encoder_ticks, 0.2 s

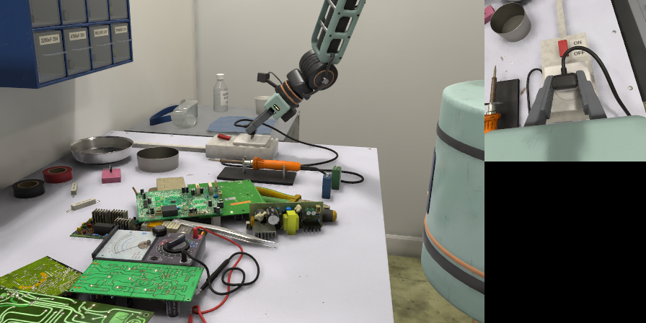R joints 33 71 4 82 92 34 37, 700 -234 65, 66 31 -69, 43 -90 1, 33. Torso joints 224. Camera -27 751 388, 57 -76 -31, -80 -60 0
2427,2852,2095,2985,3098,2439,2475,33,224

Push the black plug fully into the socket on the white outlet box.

2427,2865,2095,2974,3100,2437,2470,1,224
